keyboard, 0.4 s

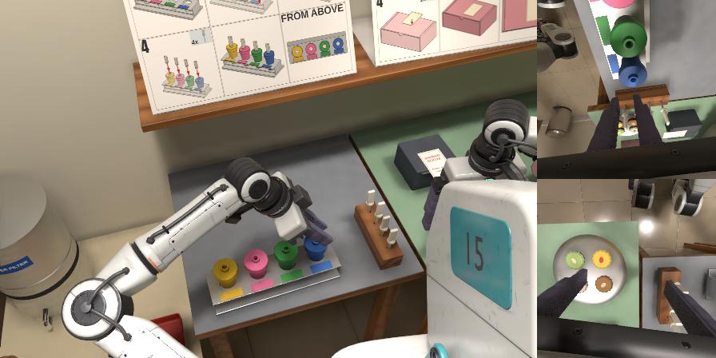R 355 762 543, 0 100 0, -100 0 -9, 128. L 76 779 529, 52 84 15, -28 0 96, 23. Base. Camera 932, -3 75 66, 100 5 0

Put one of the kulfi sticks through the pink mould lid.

L> d87 f2 w16 i1 l2
